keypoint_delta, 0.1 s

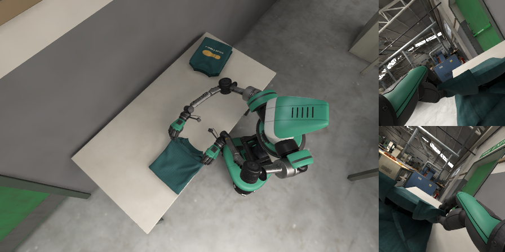R -94 1335 483, -31 76 -58, -45 -65 -61, 1, tips 16 40 123, 23 57 126, 3 57 126, -13 49 122, -28 51 109. L 89 1338 327, -48 75 -45, 45 65 61, 0, tips 13 -38 125, 17 -53 126, 3 -51 125, -12 -46 122, -28 -49 109. Base. Camera 2248, 0 92 40, 100 0 0

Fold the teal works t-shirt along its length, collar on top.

R504513507500496495504502501t501519492i498486494m501493496r500500500l500500500 L506513506498500499498499499t505474490i503517493m501507497r500500500l500499500 B500500500
